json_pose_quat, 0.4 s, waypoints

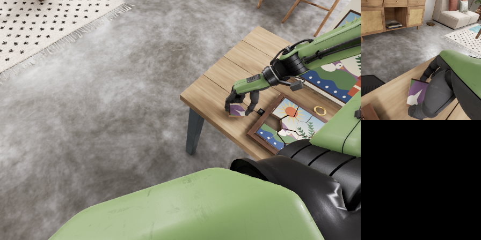R 337 -298 33, -33 22 -92, 50 86 2, 34, tips 15 12 125, 15 78 125, 7 44 66, -10 41 58. Base. Head -17 64. Camera 109 -19 576, 42 -13 -90, -30 -95 0
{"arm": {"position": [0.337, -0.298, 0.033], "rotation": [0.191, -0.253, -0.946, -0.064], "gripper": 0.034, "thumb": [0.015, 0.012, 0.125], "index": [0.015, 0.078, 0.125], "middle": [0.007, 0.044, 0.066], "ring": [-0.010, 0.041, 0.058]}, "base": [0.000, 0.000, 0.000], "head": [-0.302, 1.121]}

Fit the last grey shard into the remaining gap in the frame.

{"arm": {"position": [0.391, -0.318, 0.049], "rotation": [0.185, -0.407, -0.893, -0.046], "gripper": 0.020, "thumb": [0.015, 0.025, 0.123], "index": [0.016, 0.066, 0.124], "middle": [0.007, 0.044, 0.063], "ring": [-0.010, 0.042, 0.056]}, "head": [-0.303, 1.121]}
